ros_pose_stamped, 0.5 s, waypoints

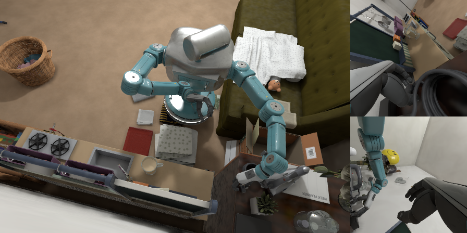R 538 99 930, 89 41 -18, -5 49 87, 40, tips 15 19 125, 21 74 125, 4 74 125. L 791 340 791, 29 17 -94, -35 93 6, 32, tips 15 -23 124, 21 -70 125, 4 -69 125. Camera 1023 14 1798, -46 -6 -89, -23 97 5
right_pose: {position: {x: 0.5380, y: 0.0991, z: 0.9296}, orientation: {x: 0.246, y: 0.726, z: 0.443, w: 0.464}}
right_gripper: {position: 0.0404}
right_thumb: {thumb_x: 0.0153, thumb_y: 0.0190, thumb_z: 0.1247}
right_index: {index_x: 0.0211, index_y: 0.0744, index_z: 0.1254}
right_middle: {middle_x: 0.0042, middle_y: 0.0745, middle_z: 0.1250}
left_pose: {position: {x: 0.7910, y: 0.3404, z: 0.7914}, orientation: {x: -0.172, y: 0.970, z: 0.060, w: 0.161}}
left_gripper: {position: 0.0317}
left_thumb: {thumb_x: 0.0148, thumb_y: -0.0230, thumb_z: 0.1240}
left_index: {index_x: 0.0209, index_y: -0.0699, index_z: 0.1251}
left_middle: {middle_x: 0.0038, middle_y: -0.0694, middle_z: 0.1252}

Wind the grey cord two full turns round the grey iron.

right_pose: {position: {x: 0.5380, y: 0.0990, z: 0.9295}, orientation: {x: 0.247, y: 0.726, z: 0.443, w: 0.464}}
right_gripper: {position: 0.0408}
right_thumb: {thumb_x: 0.0154, thumb_y: 0.0188, thumb_z: 0.1243}
right_index: {index_x: 0.0210, index_y: 0.0748, index_z: 0.1254}
right_middle: {middle_x: 0.0042, middle_y: 0.0747, middle_z: 0.1250}
left_pose: {position: {x: 0.7910, y: 0.3405, z: 0.7915}, orientation: {x: -0.172, y: 0.970, z: 0.060, w: 0.161}}
left_gripper: {position: 0.0185}
left_thumb: {thumb_x: 0.0149, thumb_y: -0.0285, thumb_z: 0.1240}
left_index: {index_x: 0.0210, index_y: -0.0624, index_z: 0.1251}
left_middle: {middle_x: 0.0038, middle_y: -0.0600, middle_z: 0.1253}
